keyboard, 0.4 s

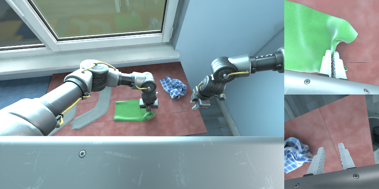R 301 627 274, 0 100 0, 0 0 -100, 32. L 46 738 287, 6 100 0, 100 -6 -4, 4. Base. Head 0 61. Camera 1548, 0 88 48, 100 0 0

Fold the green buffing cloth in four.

L> a2 r4 l1 z2
